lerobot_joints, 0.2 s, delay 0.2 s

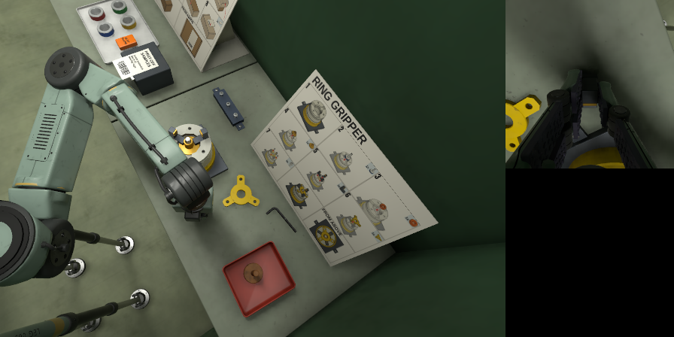R joints -64 97 73 136 -108 -96 41, 539 -29 42, 0 0 -100, -90 43 0, 15. Torso joints 615. Base. Camera 537 -190 760, 24 27 -93, 90 -42 11
{"j1.pos": -64.3, "j2.pos": 97.4, "j3.pos": 73.1, "j4.pos": 136.5, "j5.pos": -107.6, "j6.pos": -96.0, "j7.pos": 41.0, "grip.pos": 13, "t1.pos": 614.9, "forward.pos": 0.0, "left.pos": 0.0, "turn_left.pos": 0.0}

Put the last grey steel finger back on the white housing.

{"j1.pos": -63.8, "j2.pos": 101.7, "j3.pos": 64.1, "j4.pos": 131.7, "j5.pos": -116.6, "j6.pos": -100.6, "j7.pos": 42.1, "grip.pos": 0, "t1.pos": 614.4, "forward.pos": -0.1, "left.pos": 0.1, "turn_left.pos": 0.0}
